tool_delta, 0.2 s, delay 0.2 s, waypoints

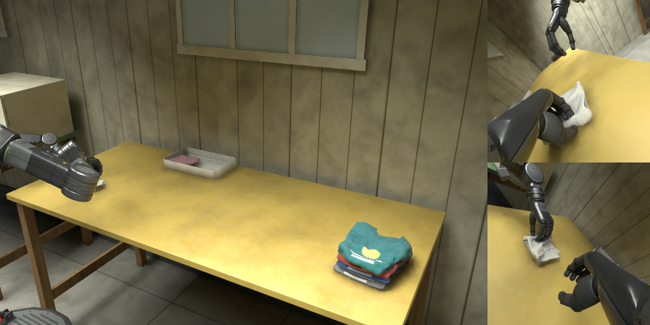R -646 788 1698, 1 98 18, 10 -18 98, 30, tips 15 24 125, 21 69 126, 4 69 125, -12 70 121, -27 72 109. L -774 882 1886, 27 95 -16, -82 31 49, 17, tips 15 -31 125, 21 -62 126, 4 -64 126, -13 -62 122, -28 -63 109. Base. Camera 905, -1 39 92, 100 2 0

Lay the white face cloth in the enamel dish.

R500500500500500500499t500501499i500500500m500500500r500500500l500499500 L500497501502500500483t502478492i500513495m500509497r500508500l500508500 B500500500
